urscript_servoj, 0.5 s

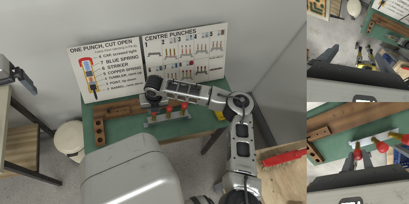R joints 88 32 -94 87 88 -85 -115, 493 -138 155, 0 0 -100, -17 -98 0, 26. L joints 144 23 -127 50 -46 114 -161, 472 255 540, 0 0 -100, 0 -100 0, 110. Torso joints 467. Base. Camera 102 -10 1024, 44 -14 -89, -31 -95 0
servoj([1.5338, 0.5581, -1.6385, 1.5230, 1.5395, -1.4796, -2.0001]) # right
rq_move(195) # right
servoj([2.5149, 0.4070, -2.2232, 0.8670, -0.8070, 1.9859, -2.8060]) # left
rq_move(0) # left
set_torso([0.467])
set_base([0.000, 0.000, 0.0000])

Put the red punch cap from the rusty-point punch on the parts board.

servoj([1.5185, 0.5588, -1.6193, 1.5220, 1.5285, -1.4895, -2.7104]) # right
rq_move(255) # right
servoj([2.5140, 0.4056, -2.2231, 0.8649, -0.8071, 1.9866, -2.8069]) # left
set_base([0.000, 0.000, 0.0002])
